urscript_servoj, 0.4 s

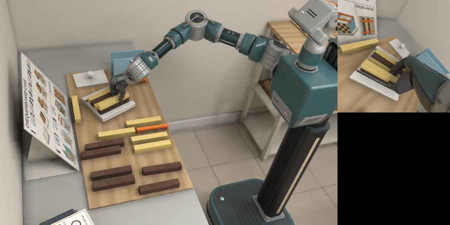R joints 97 46 -112 78 62 -79 107, 652 -344 77, 4 3 -100, 39 -92 -1, 19, tips 15 26 125, 24 60 126, 6 61 125, -10 43 56, -22 42 51. Torso joints 635. Base. Camera 907 832 1128, -29 -67 -68, -95 31 10
servoj([1.6965, 0.7972, -1.9627, 1.3643, 1.0744, -1.3821, 1.8724])
rq_move(205)
set_thumb([0.015, 0.026, 0.125])
set_index([0.024, 0.060, 0.126])
set_middle([0.006, 0.061, 0.125])
set_ring([-0.010, 0.043, 0.056])
set_little([-0.022, 0.042, 0.051])
set_torso([0.635])
set_base([0.000, 0.000, 0.0000])

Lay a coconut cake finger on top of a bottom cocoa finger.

servoj([1.6963, 0.7976, -1.9628, 1.3652, 1.0741, -1.3816, 1.8732])
rq_move(153)
set_thumb([0.015, 0.017, 0.124])
set_index([0.024, 0.074, 0.125])
set_middle([0.006, 0.072, 0.125])
set_ring([-0.010, 0.042, 0.059])
set_little([-0.021, 0.040, 0.053])
set_base([0.000, 0.000, 0.0002])
